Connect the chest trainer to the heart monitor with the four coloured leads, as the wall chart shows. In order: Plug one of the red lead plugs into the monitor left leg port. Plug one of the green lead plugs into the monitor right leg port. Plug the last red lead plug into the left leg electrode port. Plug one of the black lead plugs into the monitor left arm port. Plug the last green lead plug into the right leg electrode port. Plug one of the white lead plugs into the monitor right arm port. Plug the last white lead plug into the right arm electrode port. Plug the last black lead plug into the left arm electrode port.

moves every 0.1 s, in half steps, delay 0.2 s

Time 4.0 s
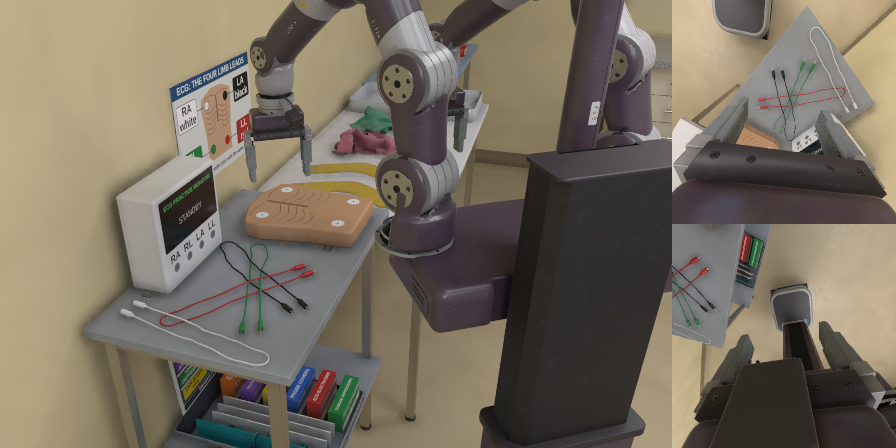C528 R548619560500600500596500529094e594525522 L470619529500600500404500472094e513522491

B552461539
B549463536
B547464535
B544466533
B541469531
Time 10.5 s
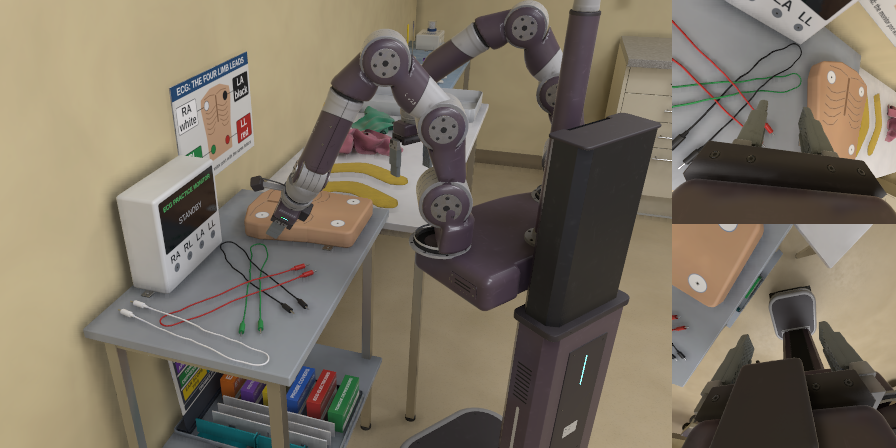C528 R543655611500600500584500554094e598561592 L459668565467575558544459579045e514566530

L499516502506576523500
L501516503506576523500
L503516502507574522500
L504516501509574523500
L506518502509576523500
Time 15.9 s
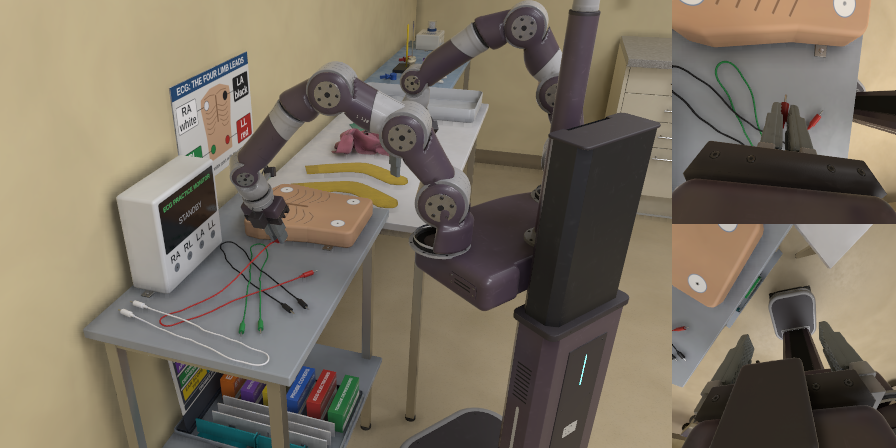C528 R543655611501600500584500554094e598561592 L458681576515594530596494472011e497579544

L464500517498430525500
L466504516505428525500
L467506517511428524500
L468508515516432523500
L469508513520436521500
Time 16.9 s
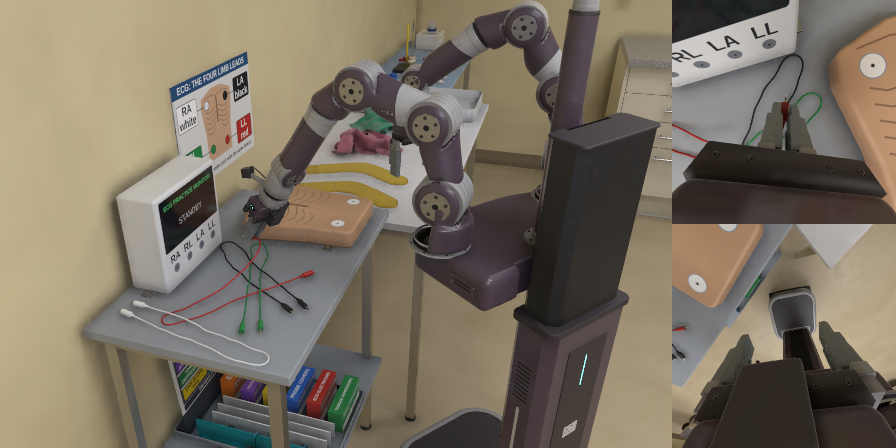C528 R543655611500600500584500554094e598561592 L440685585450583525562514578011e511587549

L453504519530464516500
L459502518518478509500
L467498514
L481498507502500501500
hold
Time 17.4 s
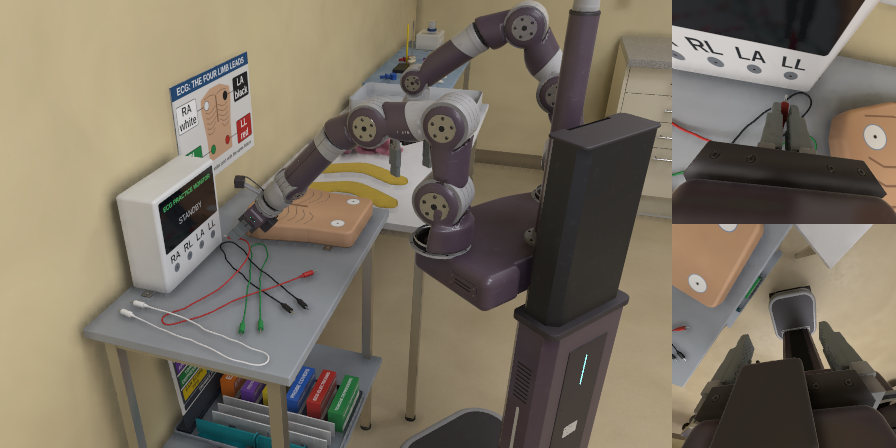C528 R543655611500600500584500554094e598561592 L428687589433571523533500594011e512601550

hold
hold
hold
L496500507
L491500511
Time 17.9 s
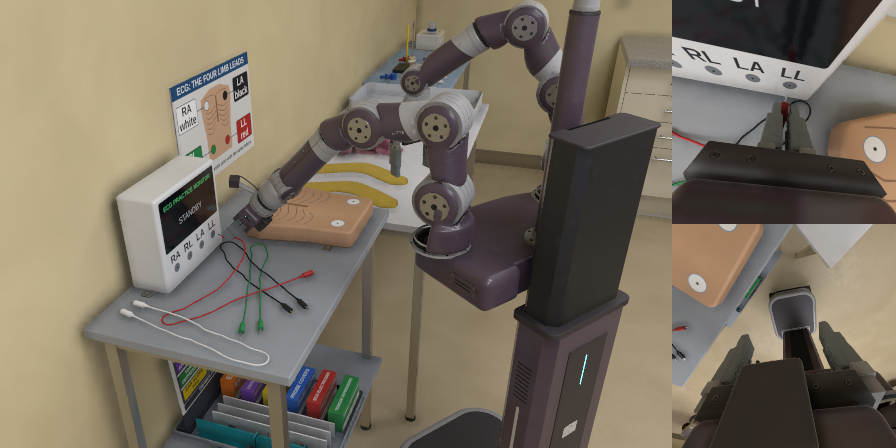C528 R543655611500600500584500554094e598561592 L427687589433571524534500594011e512602550

L488500511
L487498508
L489496505
L492496502
L494496501
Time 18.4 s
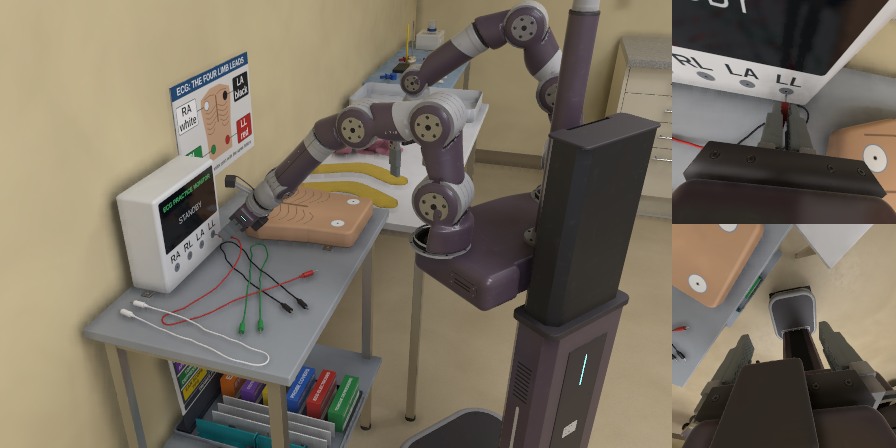C528 R543655611500600500584500554094e599561592 L423688592433571524534500594011e508602552

L496496502
hold
hold
hold
L492496504
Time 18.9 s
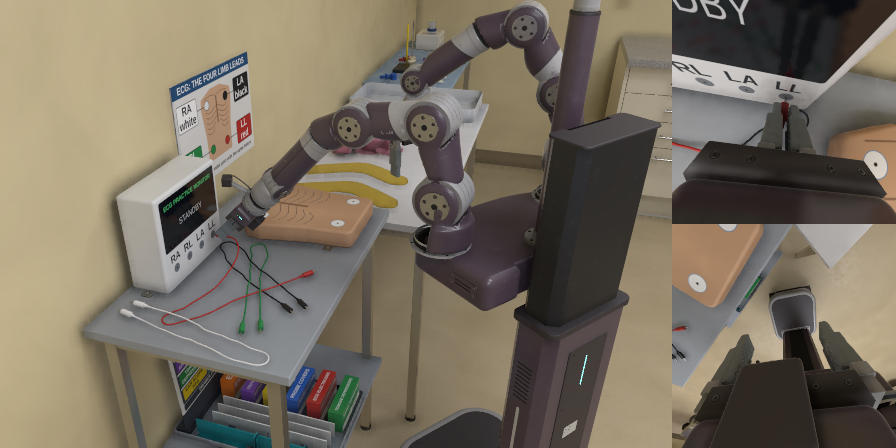C528 R543655611500600500584500554094e598561592 L422688592434571524534500594011e507602553

L486496507
L479496510
L476494511
L477494509
hold
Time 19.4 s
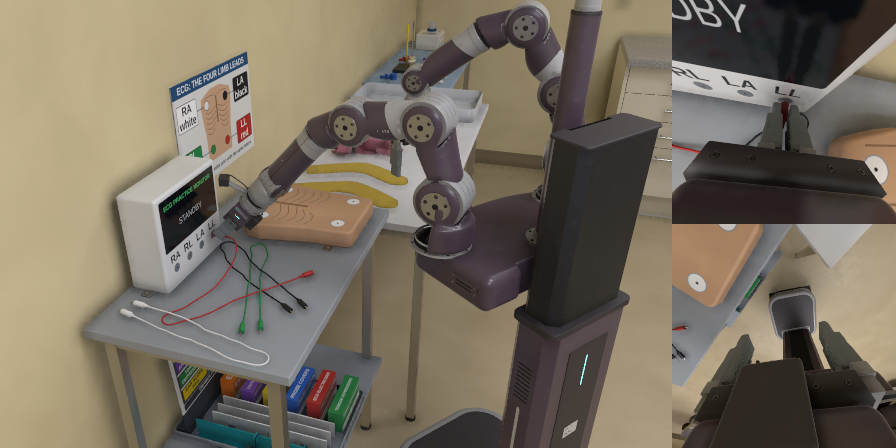C528 R544655611500600500584500554094e598561592 L419688593434572523533500594012e503602554

hold
L495496504
L502496501
L504496501
L506496499
hold
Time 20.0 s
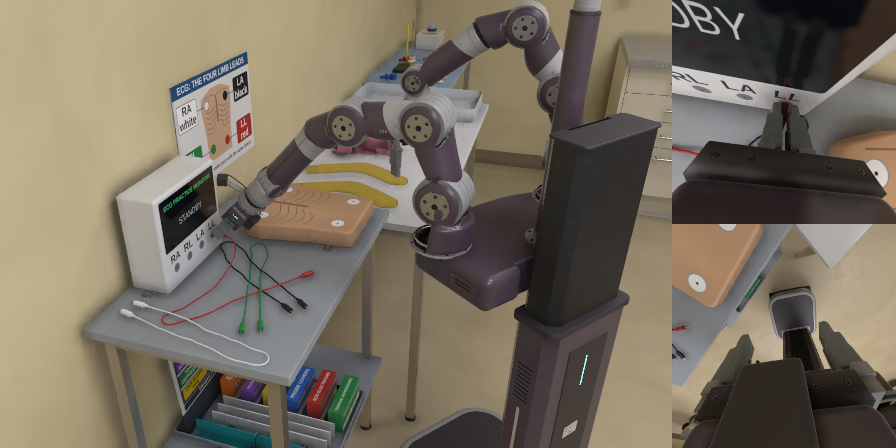C528 R543655611501600500584500554094e598561592 L419688593434571524533500594011e505602554

hold
L506496499500500500515
hold
hold
hold
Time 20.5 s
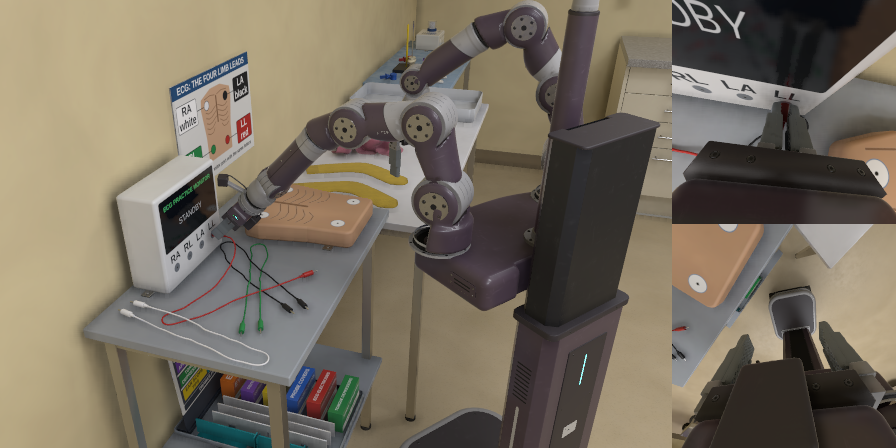C528 R543655611500600500584500554094e599561592 L420688593433571524533500594026e505602553

L506496499
L516484494
L529468488
L539450481502494497500
L543442471507486490500
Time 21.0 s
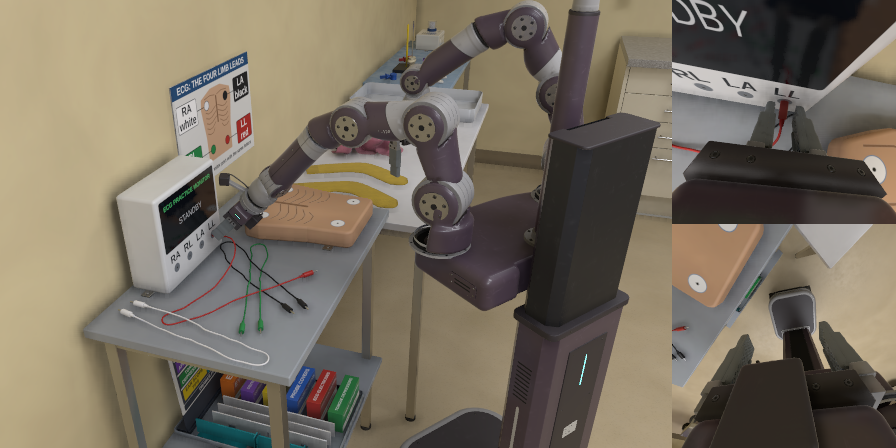C528 R543655611501600500584500554094e598561592 L422686592433571524534500594026e508599552

L543450450509476482500
L542464427509468475500
L539478416508462474500
L539490413505458474500
L537498412502454475500
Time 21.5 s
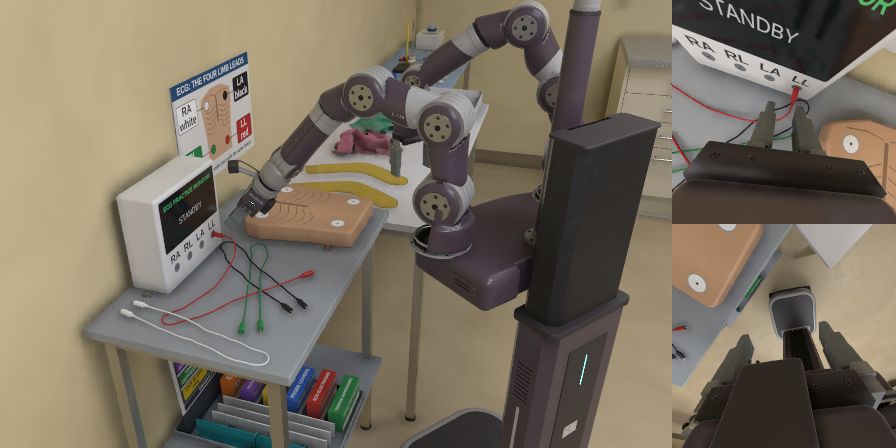C528 R543655611500600500584500554094e598561592 L432674580439578517514489598026e512578547

L537504412499450476518
L540508411494446477500
L541510410490442479500
L540510411487438484500
L536510413483436489500
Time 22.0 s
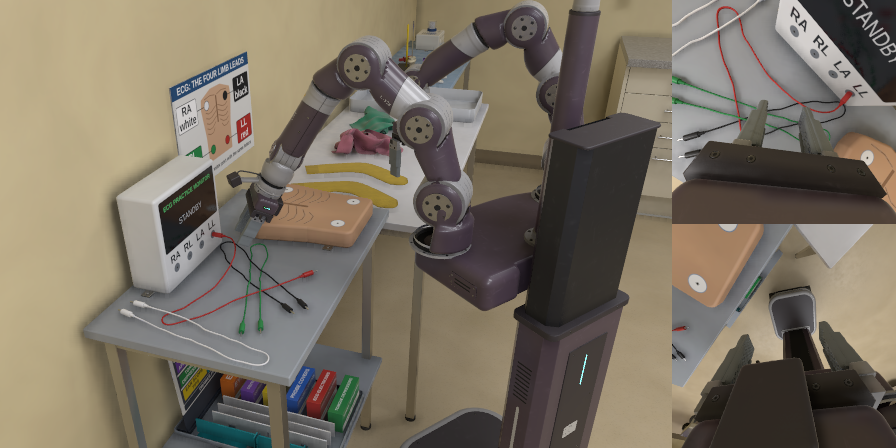C528 R543655611500600500584500554094e598561592 L442674554456589490463492592044e509568545

L534512417479436496500
L533514421476438501500
L530516426474440507500
L528520430473442511500
L524522435473448516500
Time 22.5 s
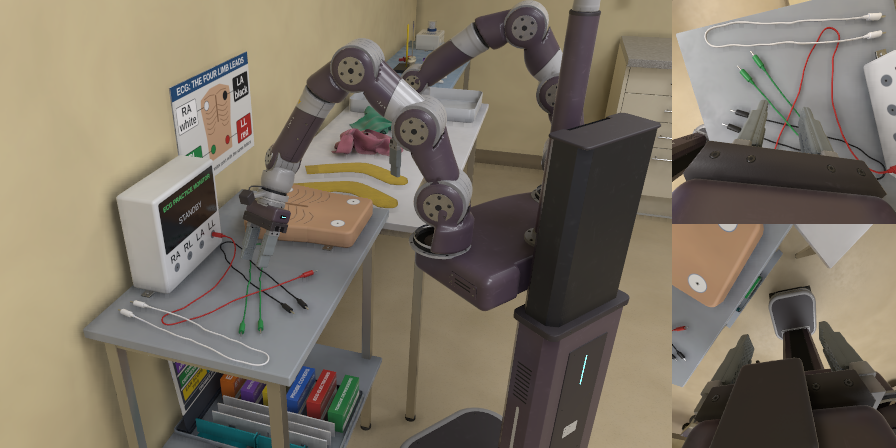C528 R543655611500600500584500554094e598561592 L451678533475586455419507558044e504573545

L520526441475454519500
Re500502500 L512530453481464518500e455544513
L507532468486474514500
L504520483492486509500
L503506492
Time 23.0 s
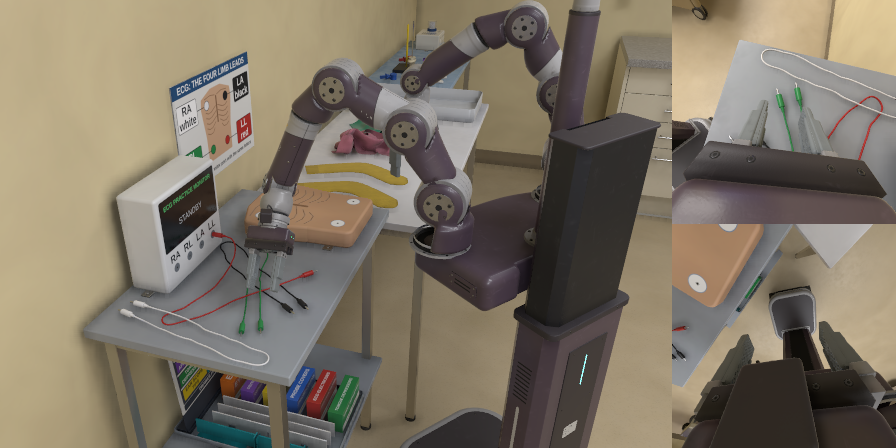C528 R543655611500600500584500554094e599561592 L454685520485573433403502524044e494583548

hold
hold
L499514487500496500482
L497530476500494500500
L496534473499494502500
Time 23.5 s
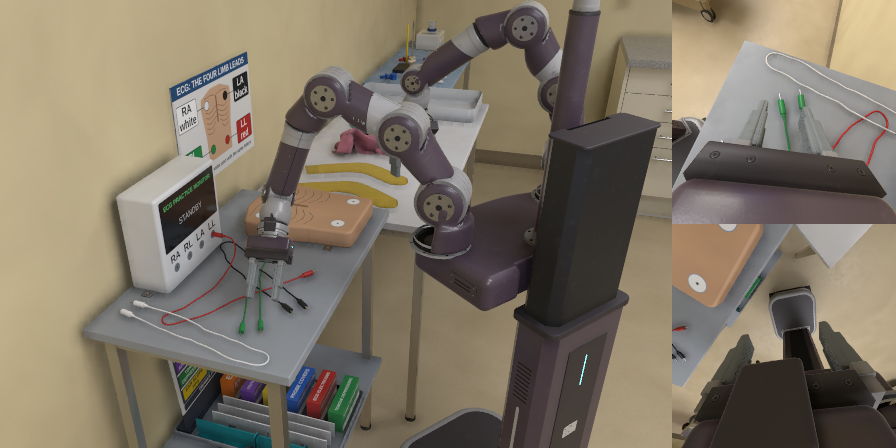C528 R544655611500600500584500554094e599561592 L454687518486571431402500520044e492586548

L497532479499494502500
L500528486
L500522493
L502516497
L503512499
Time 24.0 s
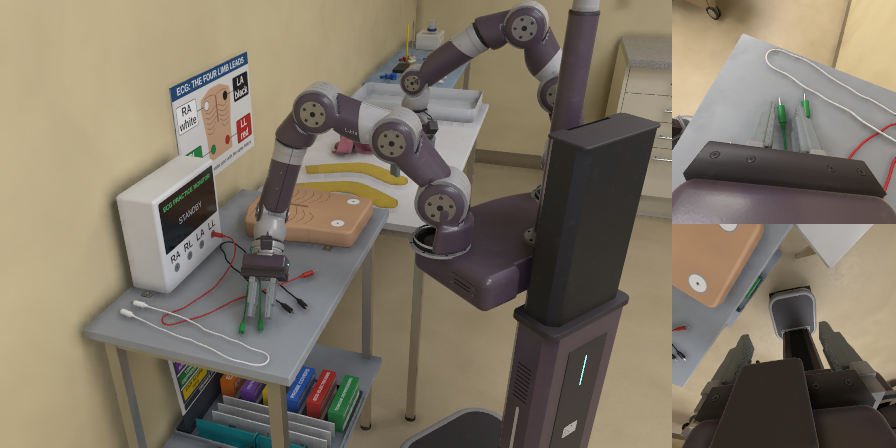C528 R543655611500600500584500554094e599561592 L453697513490570430401500515026e486593546

L503506499
hold
hold
L503500499500498500486
hold
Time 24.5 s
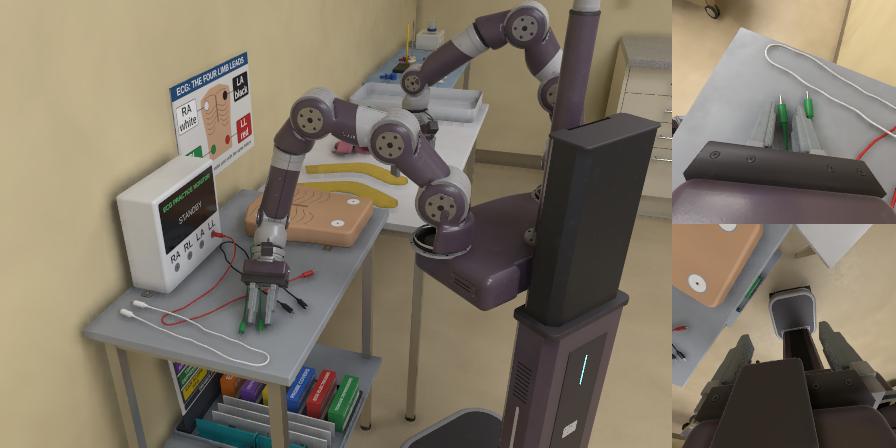C528 R543655611500600500584500554094e599561592 L453699512489570430401500515026e485594546

hold
hold
hold
hold
L501500498500502500494
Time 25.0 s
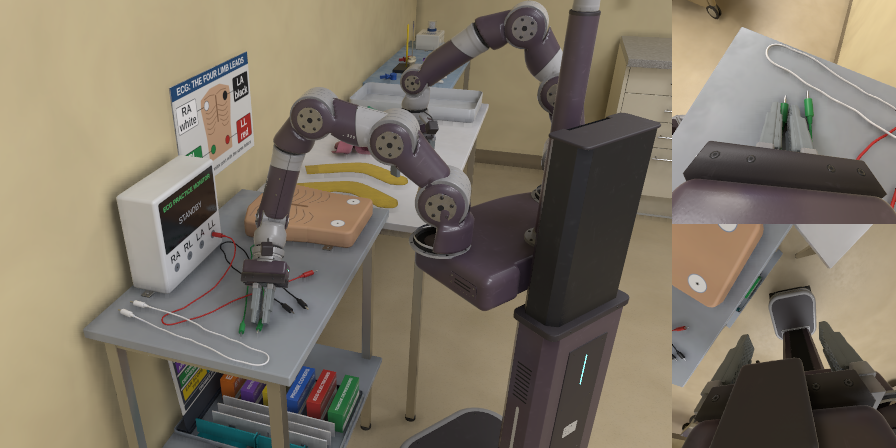C528 R543655611500600500584500554094e599561592 L453699513490570430401500514013e485595546

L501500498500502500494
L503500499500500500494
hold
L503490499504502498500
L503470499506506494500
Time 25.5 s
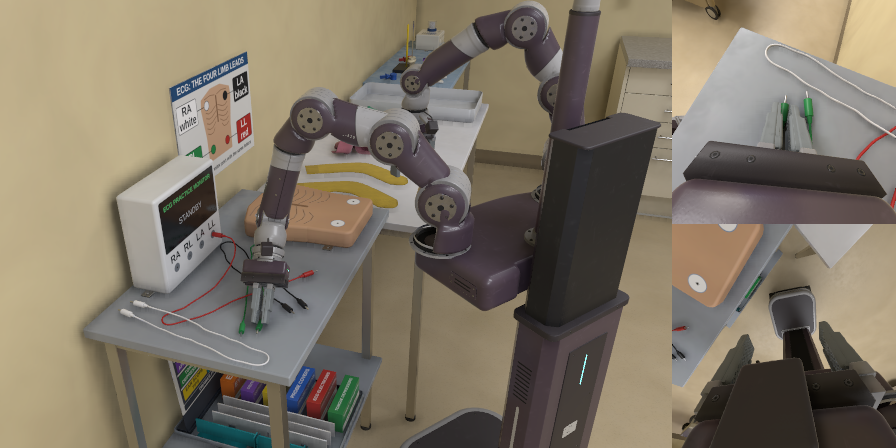C528 R543655611500600500584500554094e598561592 L453699513490570429401500515011e485595547

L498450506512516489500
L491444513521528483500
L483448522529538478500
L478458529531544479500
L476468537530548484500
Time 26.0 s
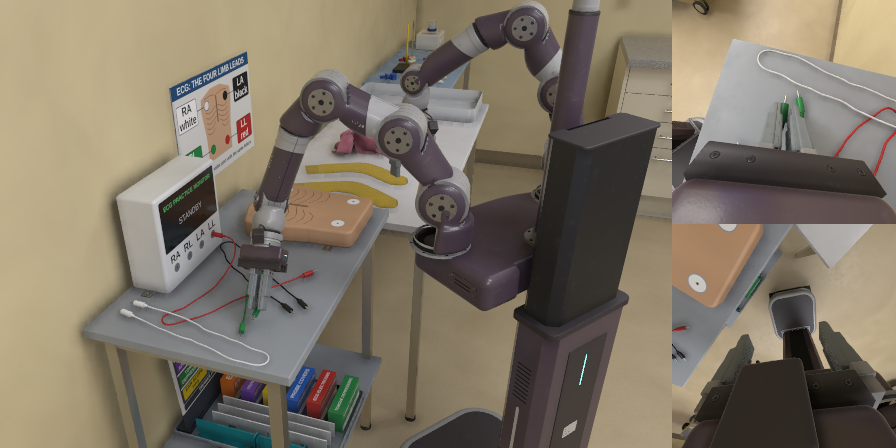C528 R544655611500600500584500554094e599561592 L450687516485583446408509539006e493581541

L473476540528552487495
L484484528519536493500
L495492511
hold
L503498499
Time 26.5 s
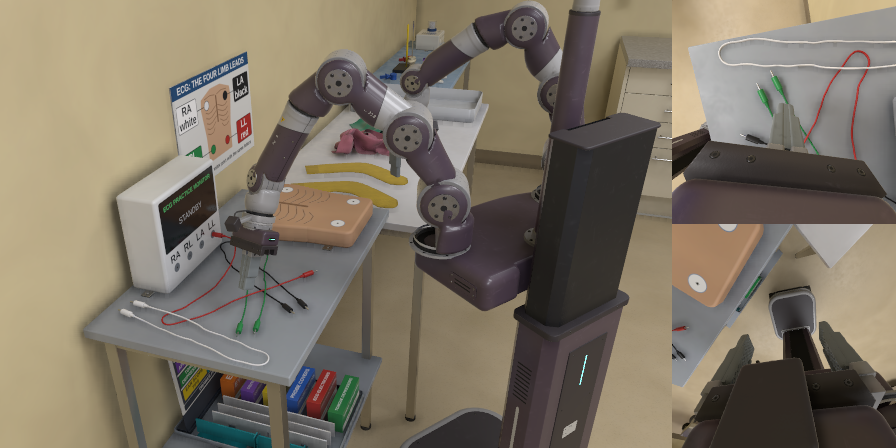C528 R543655611500600500584500554094e599561592 L445683523479591465424507565000e498574537

L503498499500500500540
L507496497493488503540
L512496493483468503540
L517496492477454509514
L519498493474452514500
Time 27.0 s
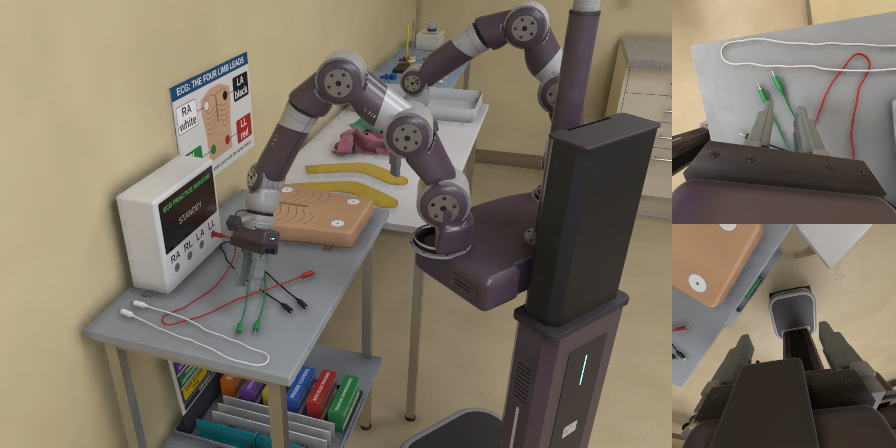C528 R543655611500600500584500554094e599561592 L446683522482589458418509556040e497575539

L520502492472456517500
L524506489472460520500
L519514486475468519500
L511522483483478515500
L506520487492488509500
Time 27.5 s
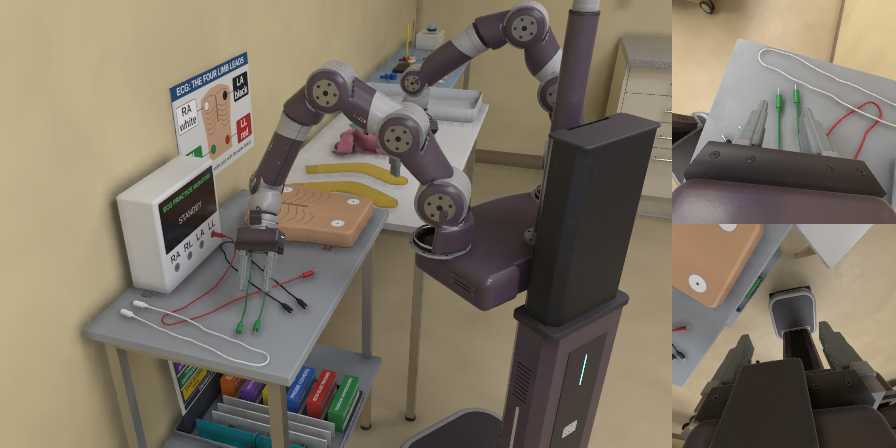C528 R543655611500600500584500554094e599561592 L451685519491573432401502516045e492583547

L504510493497496505500
hold
hold
L503500499500502500482
L501512488501506498500
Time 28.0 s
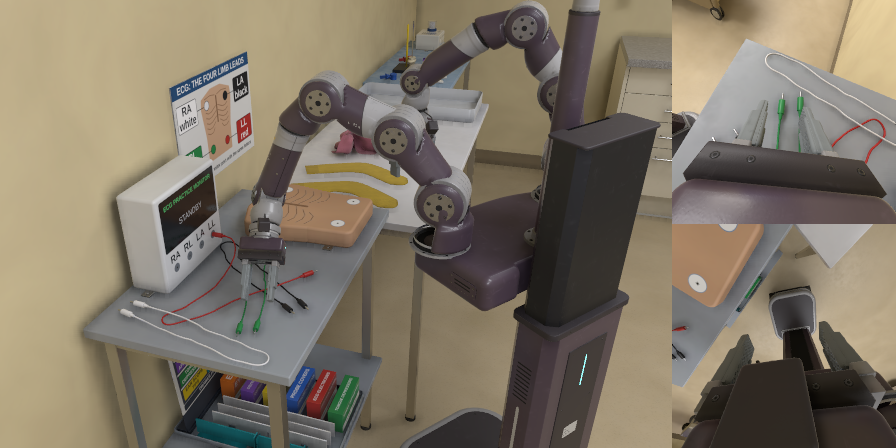C528 R543655611500600500584500554094e599561592 L452687518491571430401500513045e490587548

L500528478501510498500
L501534474500512500500
L500532478500510500500
L502526487500506500500
L502522494500504500500
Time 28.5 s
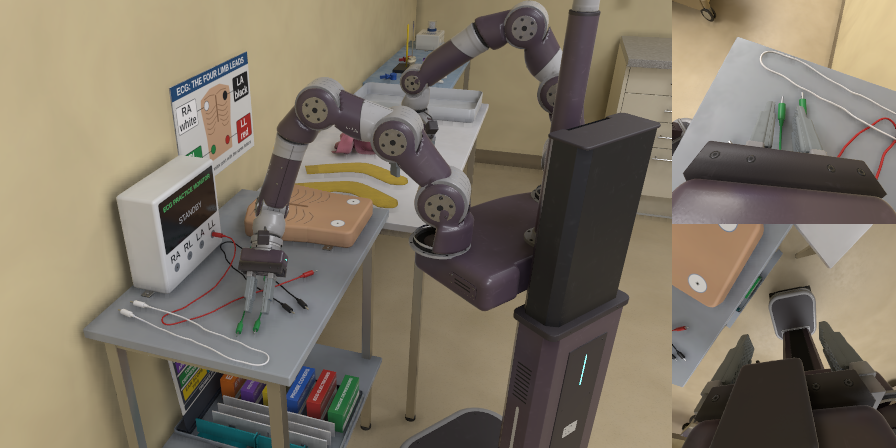C528 R543655611500600500584500554094e599561592 L451695513486571431402501521027e487591546

L502518497
L501512498
hold
hold
hold
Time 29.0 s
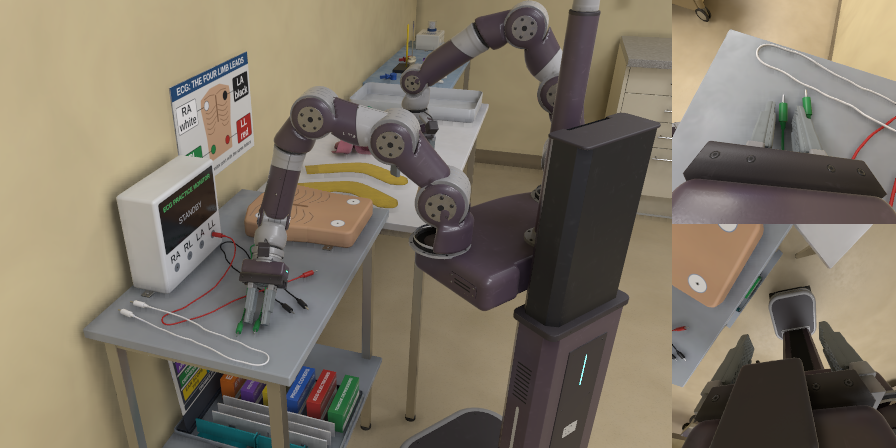C528 R543655611500600500584500554094e599561592 L451699512485571431402501522027e486594546

L502500501502500501474
hold
L503500499500500500500
hold
L503498499
L503478499503504495500
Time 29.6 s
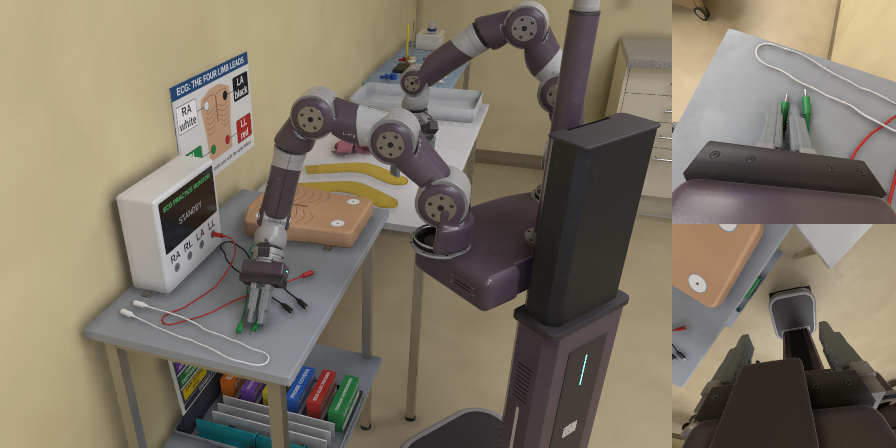C528 R543655611500600500584500554094e599561592 L451699513485571431402500522011e486594546

L501458503509510489500
L495446511516520484500
L488446518522530478500
L481454526527538477500
L475464534528544480500
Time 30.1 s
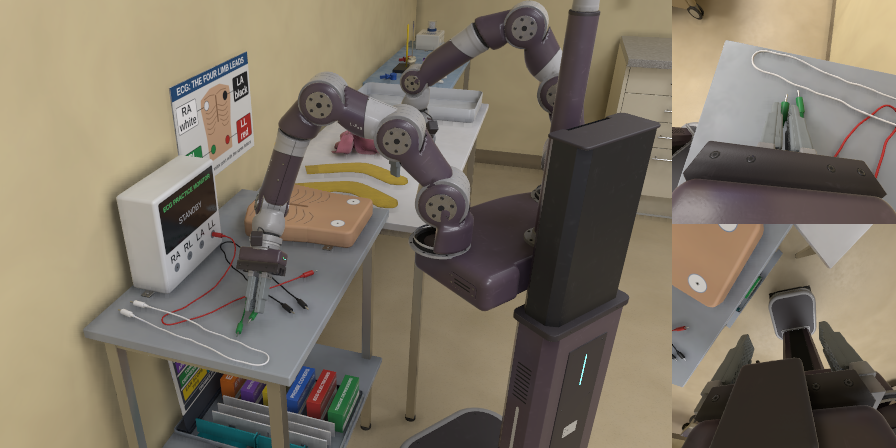C528 R543655611500600500584500554094e599561592 L449689515484579441407508537011e492583542

L472472539527548484500
L473480544527552489500
L471486550525556495500
L471490555523558501500
L472496560521562509500
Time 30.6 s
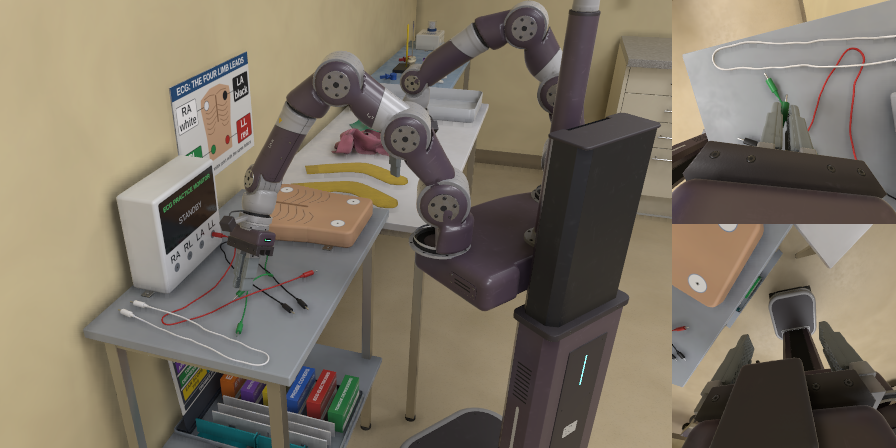C528 R543655611500600500584500554094e599561592 L442683526475592471435506576011e498574537

L472500563517564514500
L473502562512558518500
L478506558508550520500
L484506552506542521500
L488506547504536519500
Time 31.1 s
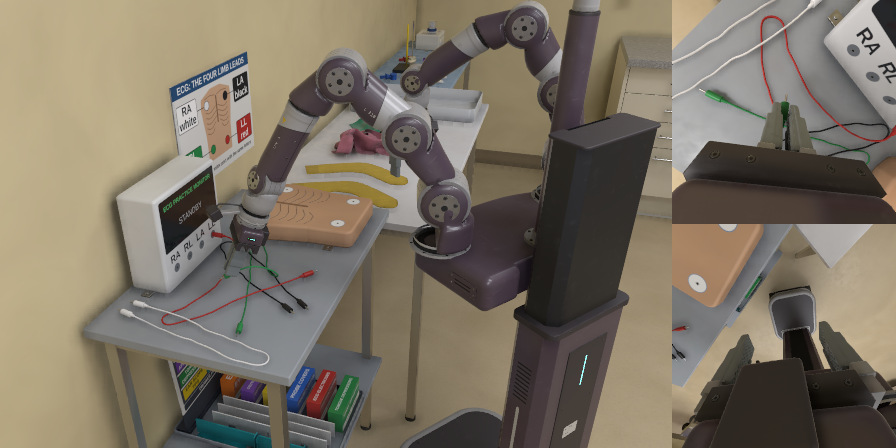C528 R543655611501600500584500554094e599561592 L433683543455589503487490599011e499574536

L486508546500534522500
L482510548498536525500
L477512552497536527500
L472512553494534527500
L463508548492528526500
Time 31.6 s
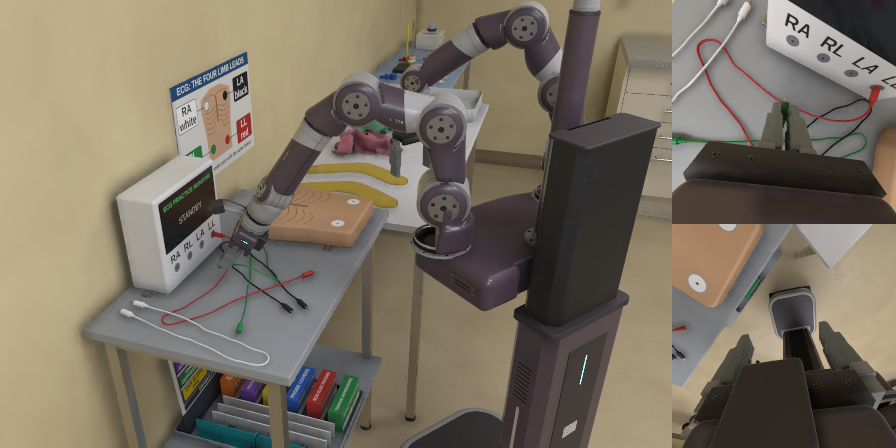C528 R543655611500600500584500554094e599561592 L427686556441578518521493598011e508588537

L457504539494522523500
L461502527498512513500
L467500517
L483496508
L496496502
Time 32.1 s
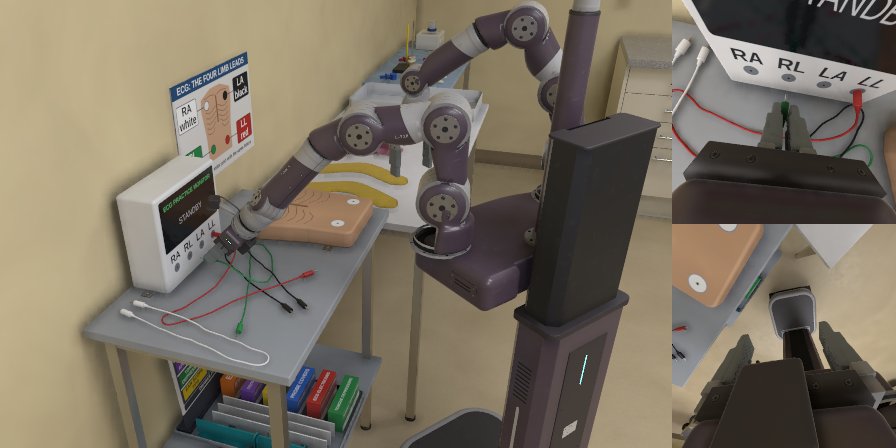C528 R543655611500600500584500554094e599561592 L418688564434571524534500594011e507601539

hold
hold
L496498502500498500500
L491498503500496500500
L488496504
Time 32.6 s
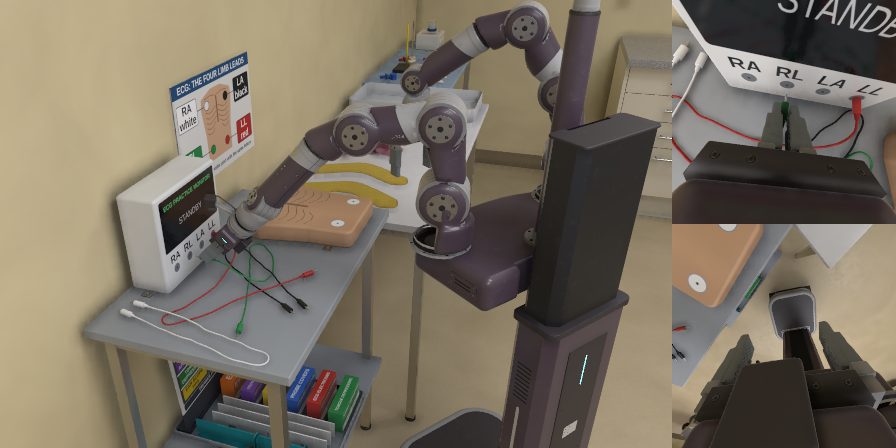C528 R543655611500600500584500554094e599561592 L416688565434571524533500594011e506601539

L488496504
L489496505501500503500
L491496503
L494496501
L496496502
